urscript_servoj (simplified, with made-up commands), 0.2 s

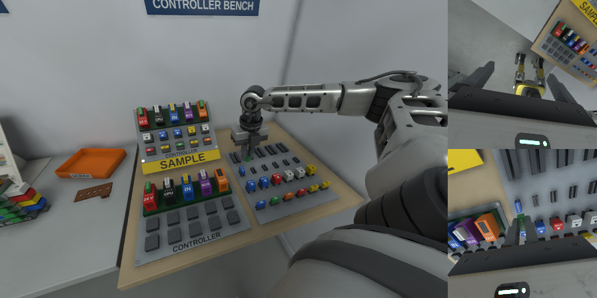R joints 100 72 -108 105 -89 81 51, 409 -366 101, 0 -1 -100, -31 -95 1, 13. L joints 158 29 -123 83 -36 106 -136, 364 174 472, 0 0 -100, 0 -100 0, 110. Torso joints 392. Base. Head -36 38. Camera 110 -50 472, 64 -46 -62, -58 -81 0
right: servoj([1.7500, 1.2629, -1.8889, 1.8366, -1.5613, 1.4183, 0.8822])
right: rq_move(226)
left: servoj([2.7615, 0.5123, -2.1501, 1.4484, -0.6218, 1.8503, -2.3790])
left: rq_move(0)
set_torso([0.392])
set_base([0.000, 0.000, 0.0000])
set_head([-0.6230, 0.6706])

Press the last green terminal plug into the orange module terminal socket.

right: servoj([1.7417, 1.1434, -1.8870, 1.8600, -1.5502, 1.3975, 1.0214])
right: rq_move(255)
